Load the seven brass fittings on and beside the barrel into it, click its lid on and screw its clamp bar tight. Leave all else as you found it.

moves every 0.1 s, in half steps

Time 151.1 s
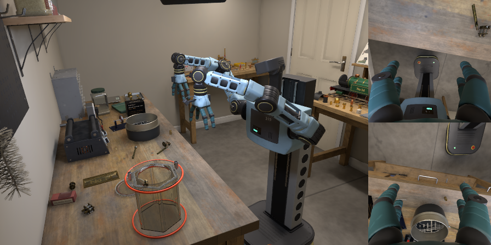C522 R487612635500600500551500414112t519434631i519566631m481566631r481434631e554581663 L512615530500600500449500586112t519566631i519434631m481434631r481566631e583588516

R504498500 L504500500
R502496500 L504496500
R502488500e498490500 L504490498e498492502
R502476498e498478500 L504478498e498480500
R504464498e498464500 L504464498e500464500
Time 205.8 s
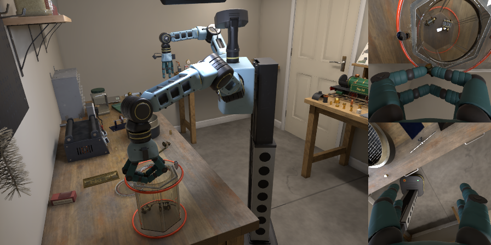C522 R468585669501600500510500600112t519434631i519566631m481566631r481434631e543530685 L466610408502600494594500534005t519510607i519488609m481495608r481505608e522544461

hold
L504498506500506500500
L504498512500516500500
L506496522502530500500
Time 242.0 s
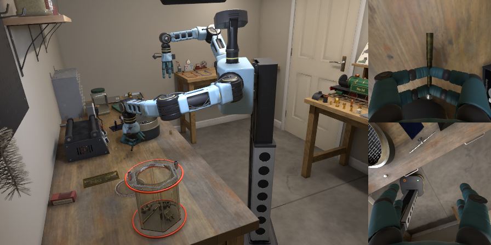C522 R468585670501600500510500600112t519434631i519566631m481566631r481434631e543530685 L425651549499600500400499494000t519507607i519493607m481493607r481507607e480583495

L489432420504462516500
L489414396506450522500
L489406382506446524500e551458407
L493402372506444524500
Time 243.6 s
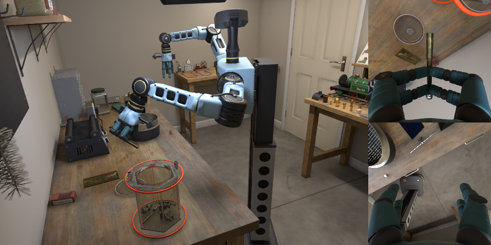C522 R468585669501600500510500600112t519434631i519566631m481566631r481434631e543530685 L434602465451586490474475407000t519507607i519493607m481493607r481507607e536574450

L600482355524452530500e640536500
L605488365526452530500e632536511
L607492375526452530500e626536521
L603502391524454530500e618542531
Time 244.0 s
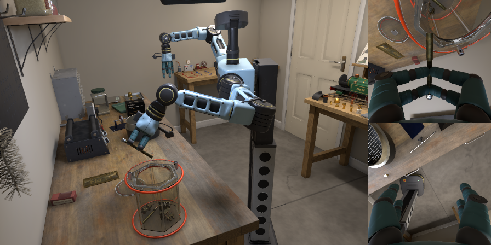C522 R468585669501600500510500600112t519434631i519566631m481566631r481434631e543530685 L451599439439578486507488401000t519507607i519493607m481493607r481507607e558580451

L593518411520458528500
L569542441514470520500
L542562466508482510500
L520570486504492504500
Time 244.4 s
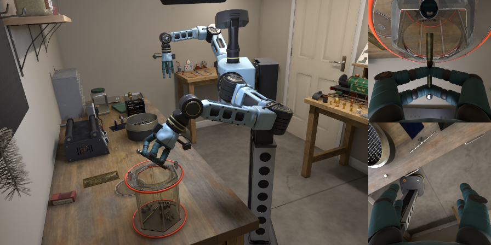C522 R468585669501600500510500600112t519434631i519566631m481566631r481434631e543529685 L463603427432571481526499403000t519507607i519493607m481493607r481507607e572585456

L508570496
L504556500e510510506
L504540502t500493495i500511491m500512490r500488490
Lt500498498i500504497m500504497r500496497
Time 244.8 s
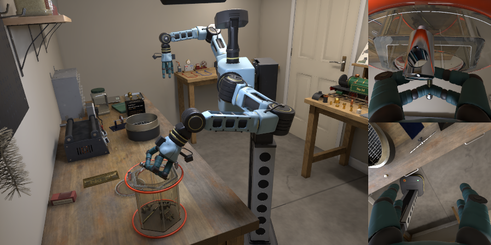C522 R468585669501600500510500600112t519434631i519566631m481566631r481434631e543530685 L464614426432571480528500404000t519507607i519493607m481493607r481507607e575587457

L504508502t500501500i500499500m500499500r500501500
Lt500503500i500497500m500497500r500503500
Lt500505500i500495500m500495500r500505500
Lt500509501i500492501m500491501r500509501
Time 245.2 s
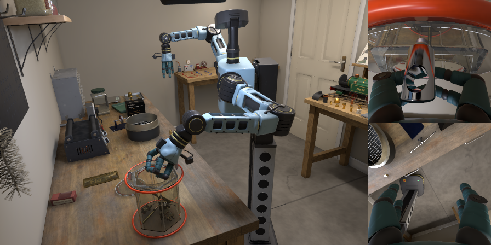C522 R468585669501600500510500600112t519434631i519566631m481566631r481434631e543530685 L464616426432571480528500404002t519509607i519491607m481491607r481509607e575587457

Lt500507502i500493502
Lt500505502i500495502m500495502r500506502
Li500497501m500497501r500503501
hold
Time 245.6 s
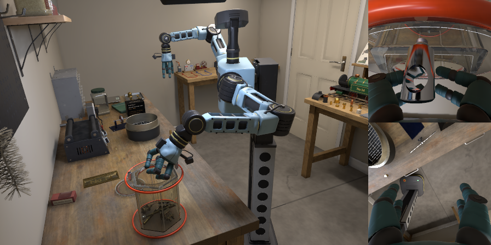C522 R468585669501600500510500600112t519434631i519566631m481566631r481434631e543530685 L464616426432571480528500404017t519517609i519484609m481483608r481517609e575587457

Lt500501500
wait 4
L502498502
hold
hold
L504486502
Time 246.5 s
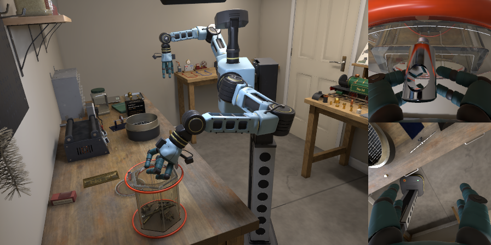C522 R468585669501600500510500600112t519434631i519566631m481566631r481434631e543530685 L464615426432571480528500404019t519518609i519483609m481482609r481517609e575587457

L504472504i500499500r500501500
L502444512500500498500
L498422526502504492500t500501500i500498500m500498500r500502500
L487418560504510480500e450474475
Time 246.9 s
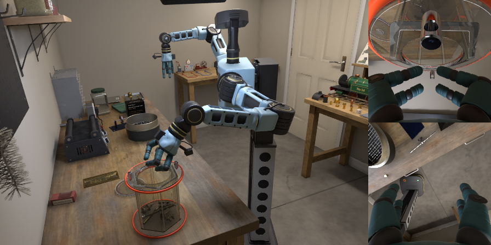C522 R468585669501600500510500600112t519434631i519566631m481566631r481434631e543530685 L464607428434572481527500404021t519519609i519481609m481481609r481519609e574585457

L479430596506518466500t500503500i500498500m500497500r500502500e424466467
L471450630506522454500t500502500i500498500r500502500e398462463
L466466648507526448500t500503500i500498500m500498500r500502500
L466478658507528446500i500498500r500502500
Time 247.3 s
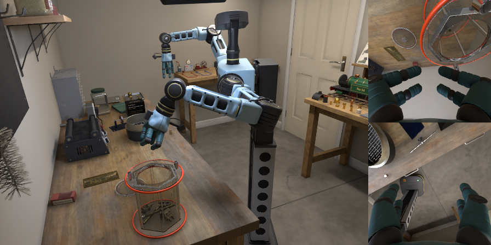C522 R468585669501600500510500600112t519434631i519566631m481566631r481434631e543531685 L460599448451587491516498401026t519522609i519479609m481479609r481521609e561580451

L470486662507528448500i500498500m500498500r500502500
L476496664506528454500
L482504666504528458500t500501500
L488514664502530466500e382476513
